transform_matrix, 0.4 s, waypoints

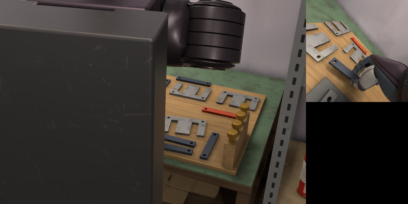R 566 109 51, -9 -1 -100, 99 -11 -9, 14, tips 12 25 104, 20 52 105, 6 52 105, -8 35 47, -18 35 43. Base. Camera -553 -202 700, 84 18 -51, 21 -98 1
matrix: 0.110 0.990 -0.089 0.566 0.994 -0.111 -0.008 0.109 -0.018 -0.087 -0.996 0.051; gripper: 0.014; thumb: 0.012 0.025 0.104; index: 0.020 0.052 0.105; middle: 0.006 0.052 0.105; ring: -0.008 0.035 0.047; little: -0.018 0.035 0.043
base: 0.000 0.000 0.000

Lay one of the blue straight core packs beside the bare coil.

matrix: -0.318 0.891 -0.323 0.568 0.948 0.298 -0.110 0.090 -0.001 -0.341 -0.940 0.084; gripper: 0.000; thumb: 0.014 0.047 0.096; index: 0.018 0.040 0.101; middle: 0.005 0.042 0.100; ring: -0.008 0.036 0.047
